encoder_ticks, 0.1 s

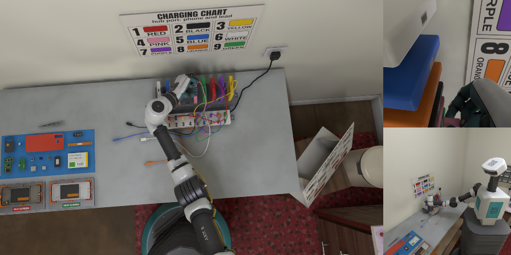R joints 42 13 42 -59 -72 31, 546 -527 990, -43 -68 -60, 77 -62 16, 0, tips 12 38 104, 18 57 108, 6 45 62, -10 43 56, -22 42 51. Torso joints 430. Base. Camera 283 -297 2091, 14 -10 -99, -63 -78 -1
2522,2196,2527,1380,1227,2395,0,12,38,104,18,57,108,6,45,62,-10,43,56,-22,42,51,430,0,0,2048

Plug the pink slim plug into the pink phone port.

2531,2190,2486,1332,1227,2406,1,21,57,93,24,36,93,6,44,63,-10,43,56,-22,42,51,430,0,0,2048
